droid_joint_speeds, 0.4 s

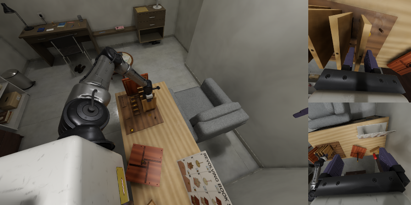R joints 109 3 -96 52 -72 98 -131, 627 5 740, 0 0 -100, 0 -100 0, 94. L joints 50 78 -105 85 84 -36 11, 310 588 223, 0 0 -100, 1 -100 0, 29. Torso joints 679. Base. Head 71 58. Camera 183 65 1014, 17 50 -85, 95 -33 0

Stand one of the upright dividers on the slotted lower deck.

[0.00, 0.00, 0.00, 0.00, 0.00, 0.00, 0.00, 0.00, -0.08, -0.10, -0.01, -0.14, 0.05, 0.09, -0.04, 0.69, 0.001, 0.000, 0.000, 0.000, 0.00, 0.00]
